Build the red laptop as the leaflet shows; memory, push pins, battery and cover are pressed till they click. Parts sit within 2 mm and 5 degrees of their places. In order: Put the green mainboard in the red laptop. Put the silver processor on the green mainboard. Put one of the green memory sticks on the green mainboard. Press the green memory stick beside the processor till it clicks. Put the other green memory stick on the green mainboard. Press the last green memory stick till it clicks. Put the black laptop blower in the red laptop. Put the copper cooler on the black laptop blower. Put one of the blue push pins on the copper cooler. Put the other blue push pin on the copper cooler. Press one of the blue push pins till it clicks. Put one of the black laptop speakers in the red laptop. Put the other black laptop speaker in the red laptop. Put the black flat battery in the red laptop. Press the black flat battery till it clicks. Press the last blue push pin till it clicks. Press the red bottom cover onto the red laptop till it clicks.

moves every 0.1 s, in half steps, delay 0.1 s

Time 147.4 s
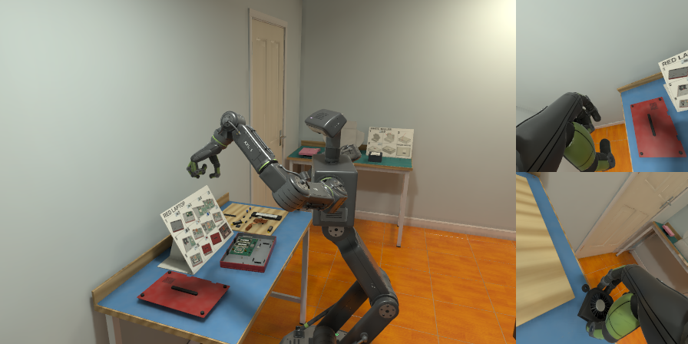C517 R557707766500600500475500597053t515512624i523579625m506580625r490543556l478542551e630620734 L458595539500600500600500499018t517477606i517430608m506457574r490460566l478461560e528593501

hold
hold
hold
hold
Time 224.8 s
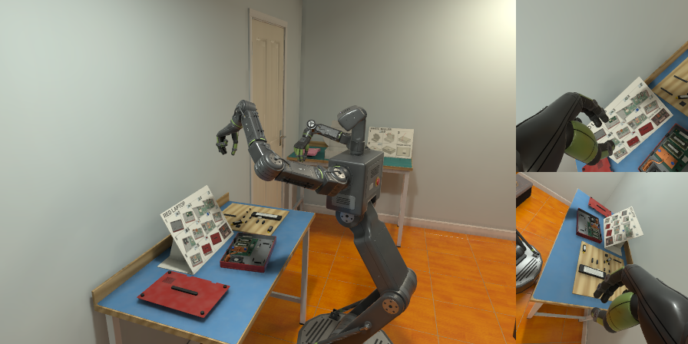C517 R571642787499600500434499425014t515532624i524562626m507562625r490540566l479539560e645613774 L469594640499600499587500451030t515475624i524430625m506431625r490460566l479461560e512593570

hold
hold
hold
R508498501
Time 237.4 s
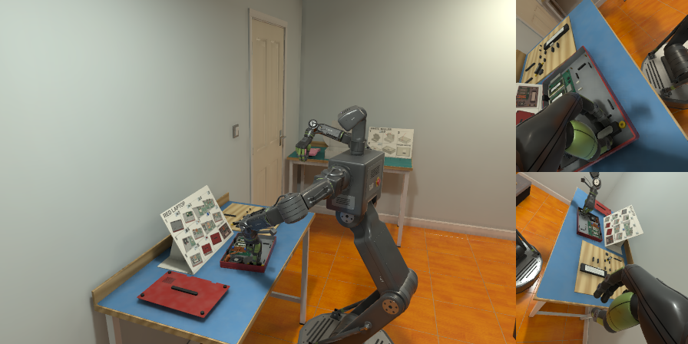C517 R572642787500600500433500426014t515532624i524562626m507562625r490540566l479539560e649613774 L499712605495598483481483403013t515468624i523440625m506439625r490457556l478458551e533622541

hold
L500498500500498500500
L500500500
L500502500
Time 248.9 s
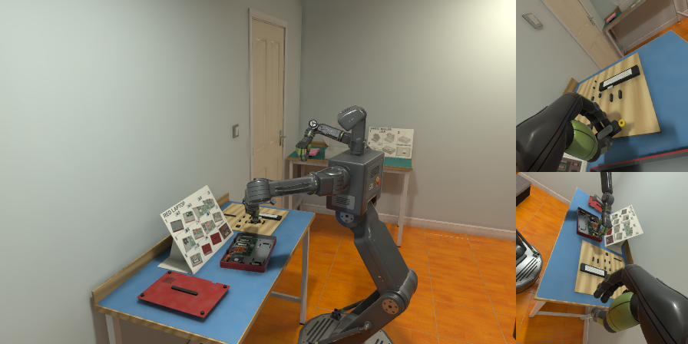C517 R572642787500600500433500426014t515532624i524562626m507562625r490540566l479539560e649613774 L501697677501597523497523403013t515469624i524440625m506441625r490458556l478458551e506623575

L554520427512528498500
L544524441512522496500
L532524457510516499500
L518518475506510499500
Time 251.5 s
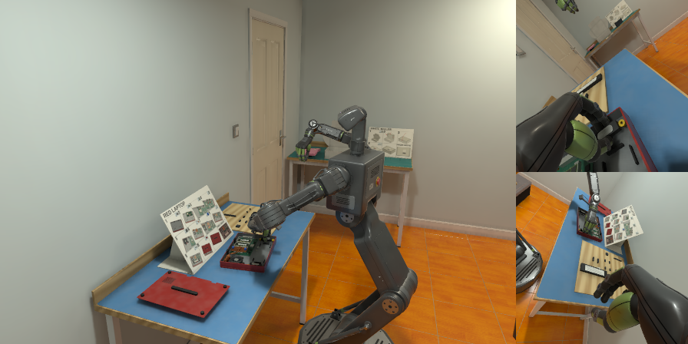C517 R572642787500600500433500426014t515532624i524562626m507562625r490540566l478539560e649613774 L511712662506595531478531408013t515469624i524440625m506441625r490458556l478458551e515638562

L500500502
L500502500
L500502500
L502502500
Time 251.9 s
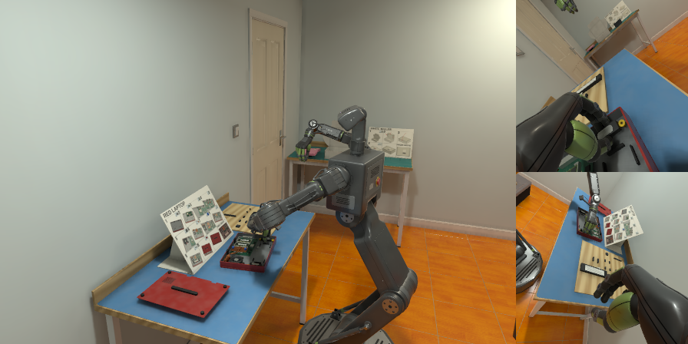C517 R572642787500600500433500426014t515532624i524562626m507562625r490540566l478539560e649613774 L511713662506595531477531408013t515469624i524440625m506441625r490458556l478458551e515639563

L502502498
hold
L500500498
hold
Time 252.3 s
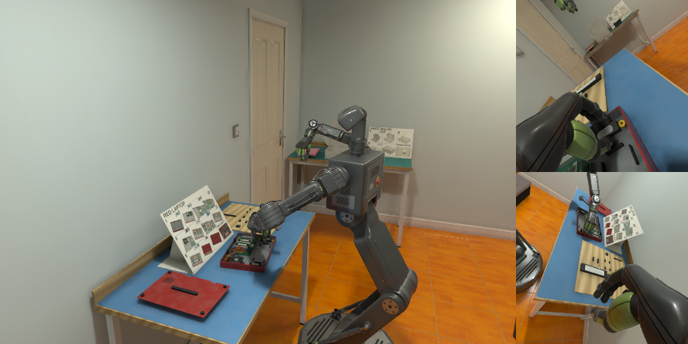C517 R572642787500600500433500426014t515532624i524562626m507562625r490540566l479539560e649613774 L511713662506595531477531408013t515469624i524440625m506441625r490458556l478458551e515639563

Li499506498m500509496r500499500
Lt500491498i499505499m500507497
Lt500497499i500502499m500502499
Lt500501500i500499500m499499500r500501500
Lt500503500i500496500m499497500
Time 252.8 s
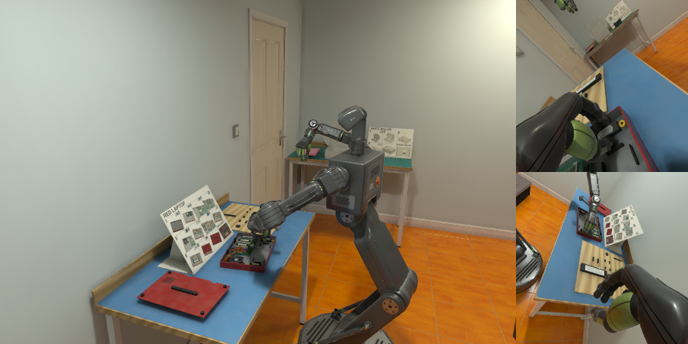C517 R572642787500600500433500426014t515532624i524562626m507562625r490540566l479539560e649613774 L511713662506595531477531408014t515469624i524440625m506440626r490457556l478458551e515639563

Lt500503500m500497500
hold
hold
Lt500503500
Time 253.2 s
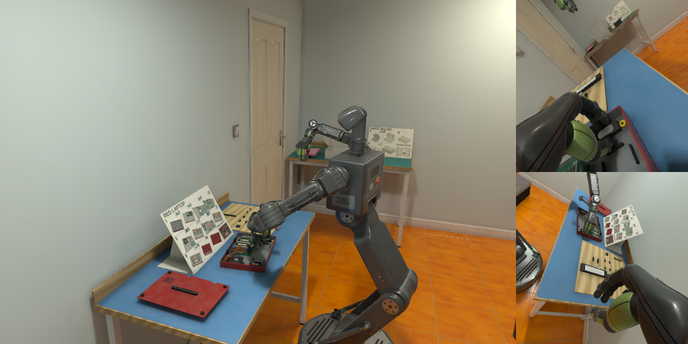C517 R572642787500600500433500426014t515532624i524562626m507562625r490540566l479539560e649613774 L511713662506595530477531408018t515470624i524436625m506437626r490458556l478458551e515639563

L502498498
L501492496t500504501
L501484494
L501480494
L501476494t499500500m500498500r500500501l500500501
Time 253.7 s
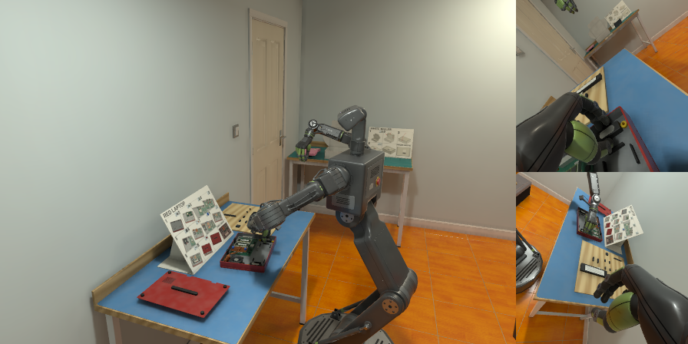C517 R572642787500600500433500426014t515532624i524562626m507562625r490540566l478539560e649613774 L511712662506595530477531408022t515473624i524436625m506437626r490458556l478458551e515638562

L499472494t500498500i500499500r500500503l501502503e497478494
L499468494r500501504l500501504e499476492
L502466498r500501507l501503504
L502468498l500501505
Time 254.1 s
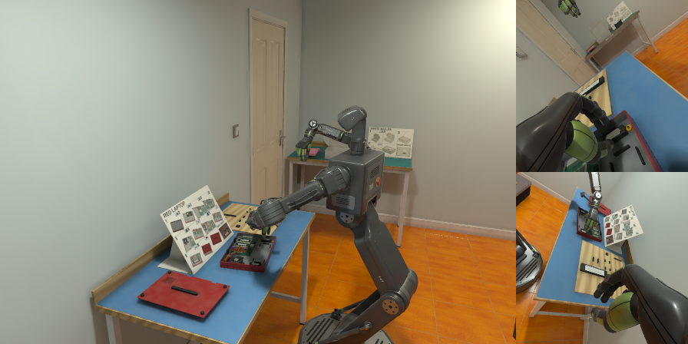C517 R572642787500600500433500426014t515532624i524562626m507562625r490540566l479539560e649613774 L511707661506595531477531408022t515473624i524435625m506435626r490459559l479460553e515634561

L502480498r500501504
Ll500500503
Lr500500502
Ll500500502
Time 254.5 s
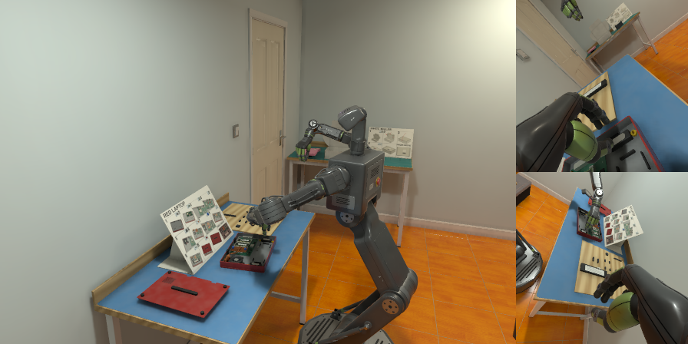C517 R572642787500600500433500426014t515533624i524562626m507562625r490540566l479539560e649613774 L511702661506595531477531408022t515472624i524435625m506435626r491460565l479461559e516632559

L500496502498500502500t500505500i500494500m500494500l500500501
L500484516t500517500i500482500m500482500
L501470536496502501500t500520500i500480500m500480500
L503466558492504501500
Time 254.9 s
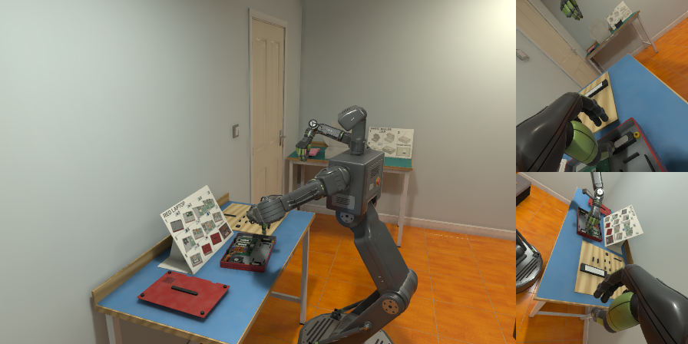C517 R572642787500600500433500426014t515532624i524562626m507562625r490540566l478539560e649613774 L511700664505595529476530407050t515485625i524420626m506420626r490460566l478461560e514631562

L504466578490504501500
L504472592490504503500
L503476599488502504500e455480604
L503482599488502504500e461474615
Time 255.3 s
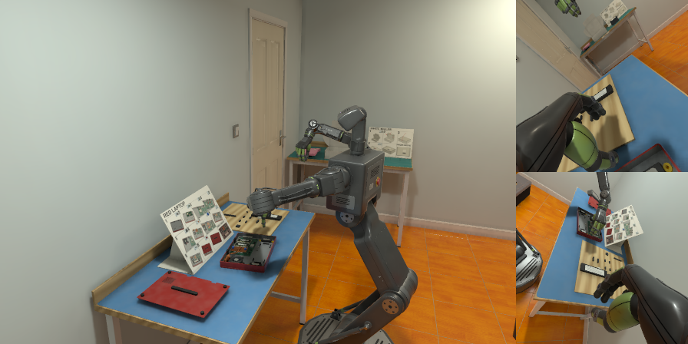C517 R572642787500600500433500426014t515532624i524562626m507562625r490540566l478539560e649613774 L511694683505598522473522406063t515493624i524414625m506414626r490460566l478461560e504628581

L503488601490504503500e471480616
L505494600490504501500
L505496600490504501500
L503500601490504503500
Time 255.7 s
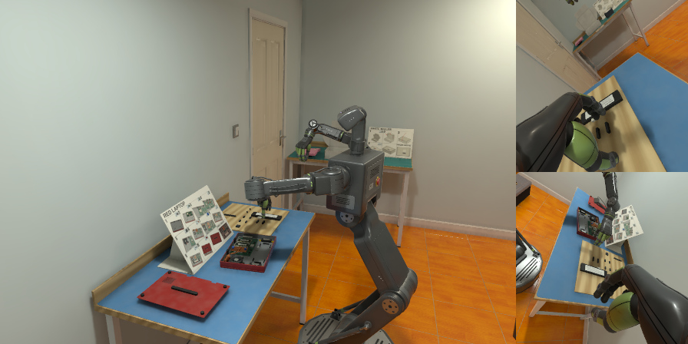C517 R572642787500600500433500426014t515533624i524562626m507562625r490540566l479539560e649613774 L511693705504599513470514406064t515493624i524414625m506414626r490460566l478461560e500625606

L503504601490504503500
L505510598490504503500e522508618
L504514596490504503500
L503522589490502503500
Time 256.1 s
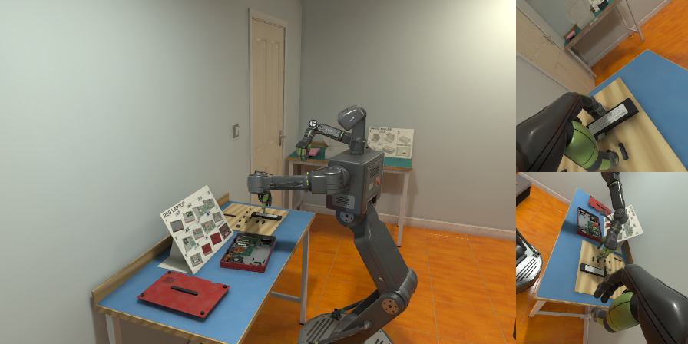C517 R572642788500600500433500426014t515532624i524562626m507562625r490540566l479539560e649613774 L511695727502600505466505406064t515493624i524414625m506414626r490460566l478461560e504627631

L503528576492502503500
L502528556496502503500
L501524536498502502500
L500514516
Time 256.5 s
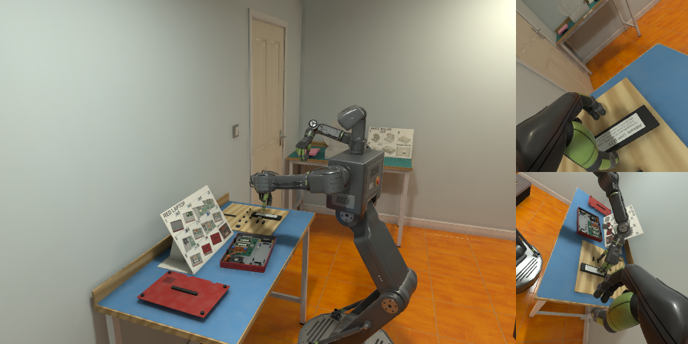C517 R572642788500600500433500426014t515532624i524562626m507562625r490540566l479539560e649613774 L512702740501600500465500406064t515493624i524414625m506414626r490460566l478461560e513634647

hold
hold
hold
hold
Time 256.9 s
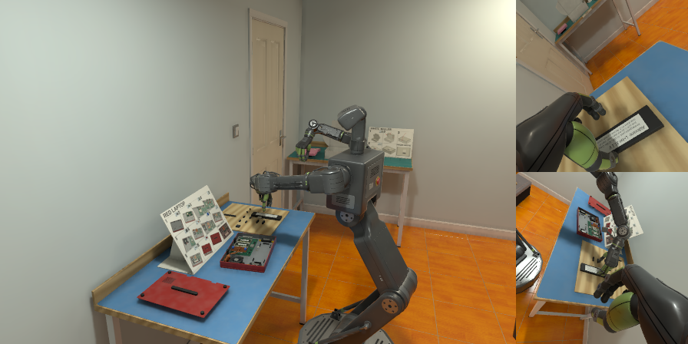C517 R572642787500600500433500426014t515532624i524562626m507562625r490540566l479539560e649613774 L512702741500600500465500406064t515493624i524414625m506414626r490460566l478461560e514634648

L502498498
L502508498
L501524496
L501534496500498500500
L501536496
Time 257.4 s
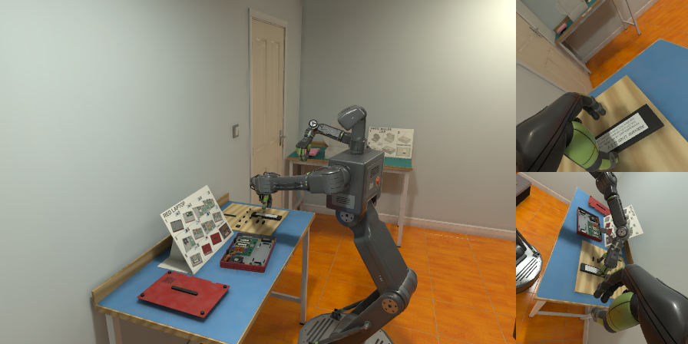C517 R572642788500600500433500426014t515532624i524562626m507562625r490540566l479539560e649613774 L512706741500600500465500406064t515493624i524414625m506414626r490460566l478461560e515637649

L499532496
L502528498
L502522498
L501518496
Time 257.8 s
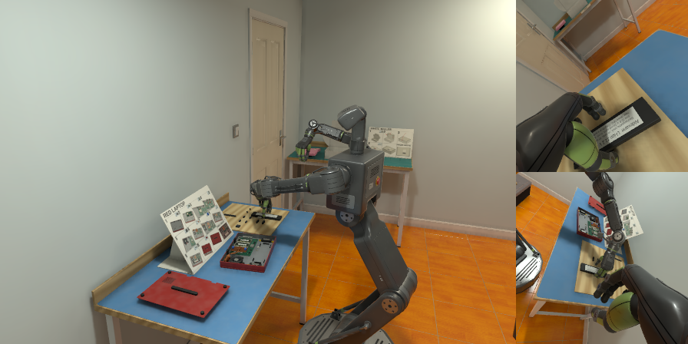C517 R572642787500600500433500426014t515532624i524562626m507562625r490540566l478539560e649613774 L512713741500600500465500406064t515493624i524414625m506414626r490460566l478461560e518642650

L499512496
hold
L501502496m500499500
hold
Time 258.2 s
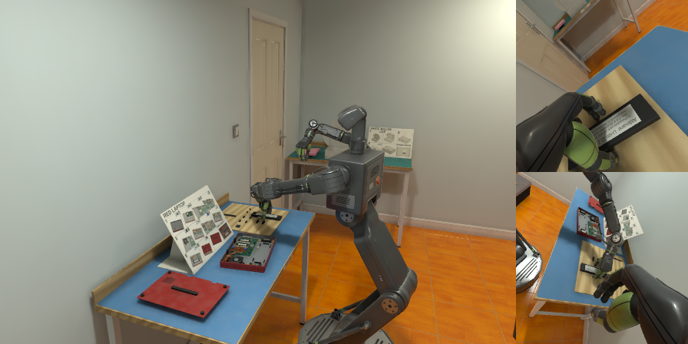C517 R572642787500600500433500426014t515532624i524562626m507562625r490540566l478539560e649613774 L511715741500600501465501406063t515493624i524414625m506414625r490460566l478461560e518643650

hold
L501496496t500494500i500505500m500505500
L501494496t500495500e499490504
L501494496t500495500i500505500
Lt500496500i500505500m500505500
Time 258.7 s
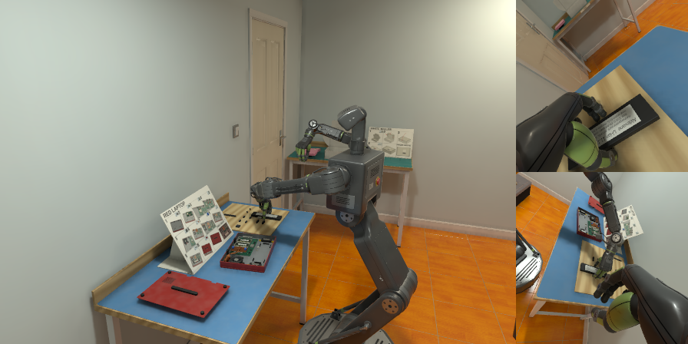C517 R572642788500600500433500426014t515532624i524562626m507562625r490540566l478539560e649613774 L511715741500600500465500406055t515489624i524418625m506419625r490460566l478461560e518642651

Lt500496500i500505500m500505500
Lt500496500i500505500m500505500
Lt500496500i500505500m500505500
Lt500496500i500505500m499500500
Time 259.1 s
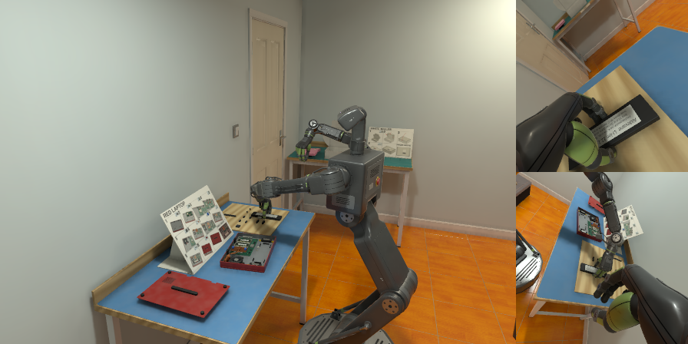C517 R572642787500600500433500426014t515532624i524562626m507562625r490540566l478539560e649613774 L511715741500600500465500406046t515485624i524424625m506424625r490460566l478461560e518642650

Lt501482497i499508499m500508498r500500499l501500499
Lt504462489i498517496m499517495r500500497l501500497
Lt506449478i497525492m499525490
Lr500500497l501500497
Lt506449477i498528491m500526489r499500497l501500497
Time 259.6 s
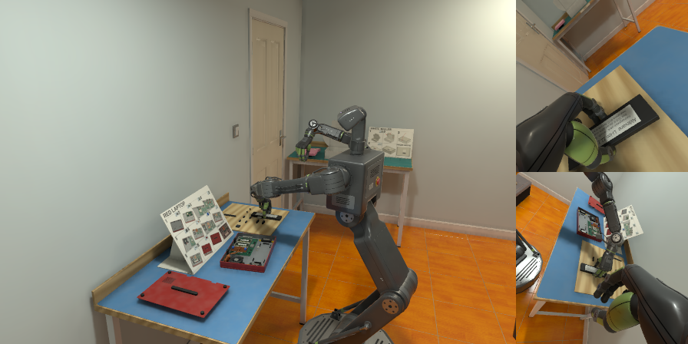C517 R572642787500600500433500426014t515532624i524562626m507562625r490540566l479539560e649613774 L511715741500600500465500406041t515481624i522425625m505425625r491460563l479461557e518642650

hold
Lr500500497l500500498
Lr500499497l500500498
L501496496
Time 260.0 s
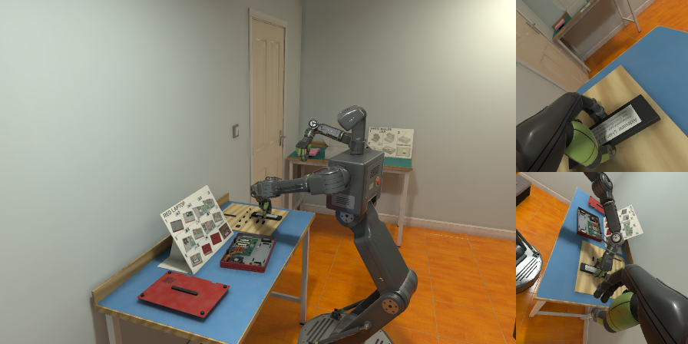C517 R572642788500600500433500426014t515532624i524562626m507562625r490540566l478539560e649613774 L511715741500600500466500406041t515481624i524426625m508425625r490460560l479461554e518642651

L501494496
Lr500499498l500499499
hold
hold
L501486496r499499499l500499499
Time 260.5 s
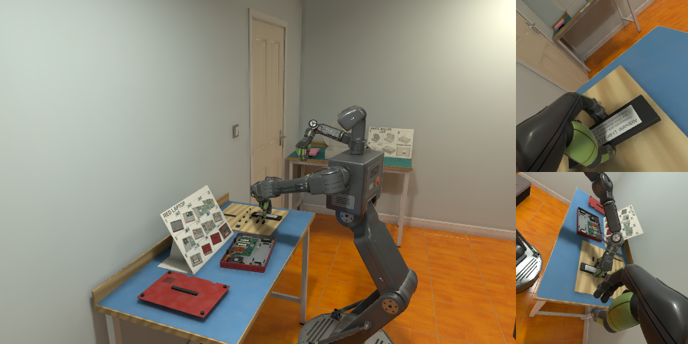C517 R572642788500600500433500426014t515532624i524562626m507562625r490540566l478539560e649613774 L511715741500600500465500406041t515482624i524426625m508425625r490458557l479460552e517641650

L501474496
L499462496
L501454494500502500500
L500450474500510500500r500499499l500499499
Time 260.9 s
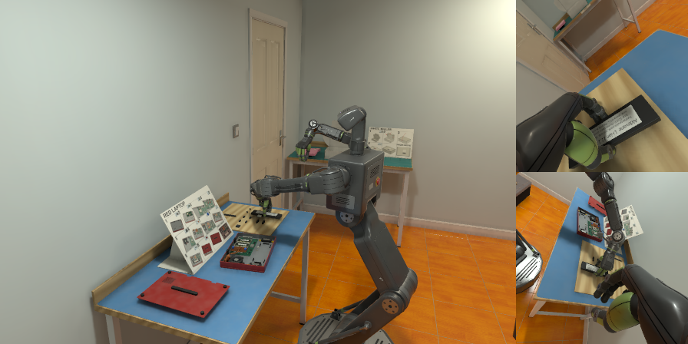C517 R572642788500600500433500426014t515532624i524562626m507562625r490540566l479539560e649613774 L511710741500600500465500406041t515482624i524426625m508425625r490458557l478459551e515638649

L498448448498520500500
L494456422498528500500
L494464406498534500500e464480433
L494474396498538500500e467484430
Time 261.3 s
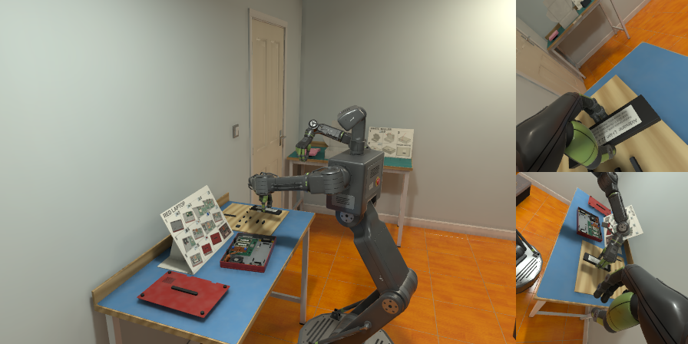C517 R572642788500600500433500426014t515532624i524562626m507562625r490540566l478539560e649613774 L511701729499600499451499413041t515482624i524426625m508425625r490457556l478458550e507632636

L496478395498540500500e475490427
L496484395498540500500t507449476e480496432
L496488393498540500500e484496432
L496490393498540500500e488496433
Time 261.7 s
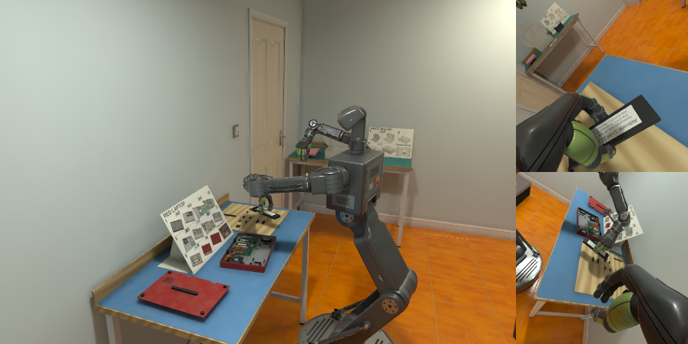C517 R572642787500600500433500426014t515532624i524562626m507562625r490540566l479539560e649613774 L510697707498600498428497430041t515481624i524426625m508425625r490457556l478458550e502630620

L494492394498540502500e492496432
L494496394498540502500e495498438
L496498391498540500500e497496440
L496498393498540500500e501494437
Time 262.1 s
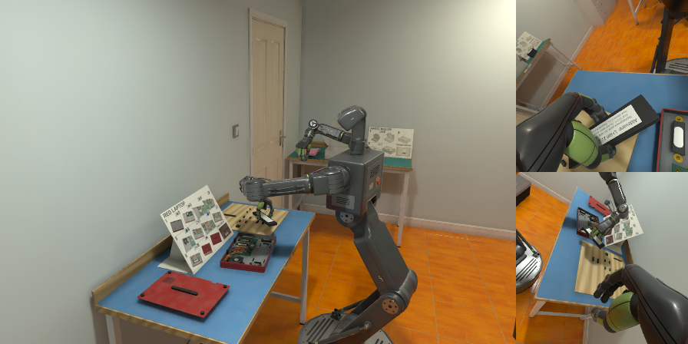C517 R572642787500600500433500426014t515532624i524562626m507562625r490540566l478539560e649613774 L509696685495600499412495454041t515481624i524426625m508425625r490457556l478458550e500629605

L496500393498540500500e503492439
L496502393498540500500
L494504394498538502500
L494508394498538502500
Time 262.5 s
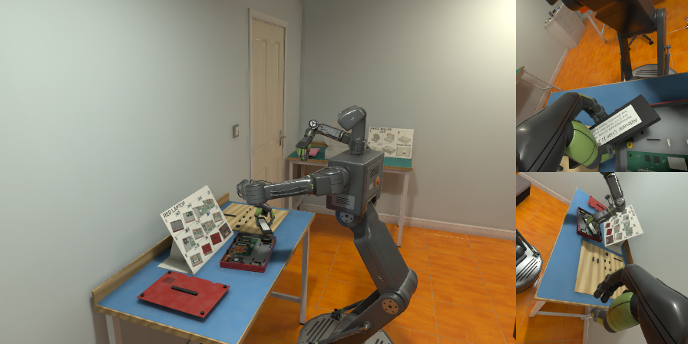C517 R572642787500600500433500426014t515532624i524562626m507562625r490540566l478539560e649613774 L508696663494600499402494481041t515481624i524426625m508425625r490457556l478458550e502628591

L496512395498538502500
L497514401498538502500e514492447
L497516411500534500500t508449476
L496516430500526500500
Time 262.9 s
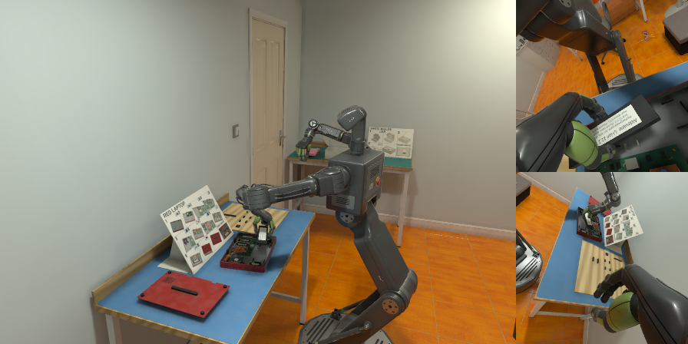C517 R572642787500600500433500426014t515532624i524562626m507562625r490540566l478539560e649613774 L506699641492600501401492509041t515481624i524426625m508425625r490457556l478458550e505627578

L498518450498520500500
L500510474
hold
L502496498500500500500
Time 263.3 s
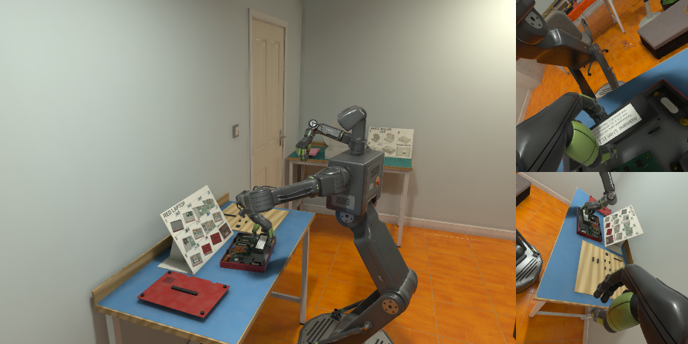C517 R572642787500600500433500426014t515532624i524562626m507562625r490540566l478539560e649613774 L506703632492600502402492520041t517482624i524425625m508425625r490457556l478458550e506627575

L502496500
L502498500
L502508500
L502518502500502500500
L502526502
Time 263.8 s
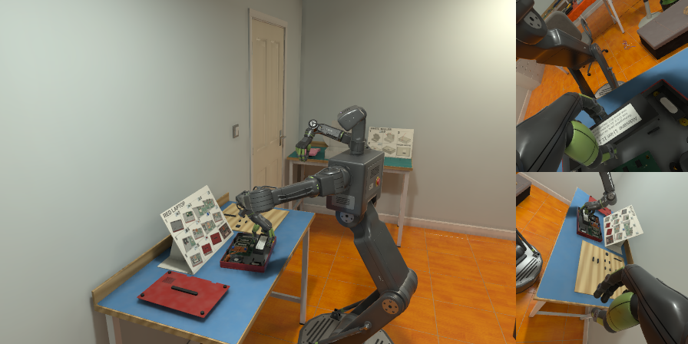C517 R572642787500600500433500426014t515532624i524562626m507562625r490540566l478539560e649613774 L506703633492600502402492520041t517482624i524425625m508425625r490457556l478458550e506628575

L503528504502502502500
L502526502
L502518502
L502510500500502500500
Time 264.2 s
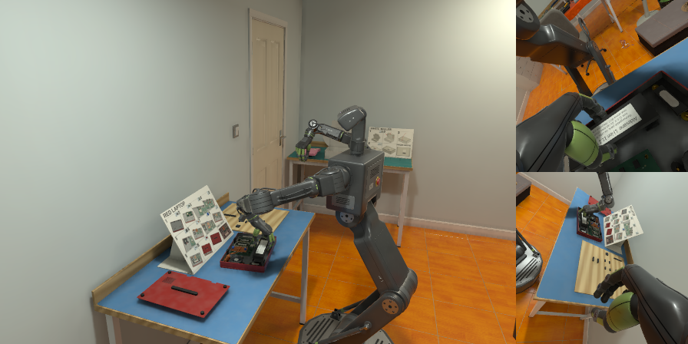C517 R572642787500600500433500426014t515532624i524562626m507562625r490540566l479539560e649613774 L506710633492600503403491522041t517481624i524425625m508425625r490457556l478458550e506630577

Lt505449476m497526490
hold
hold
hold
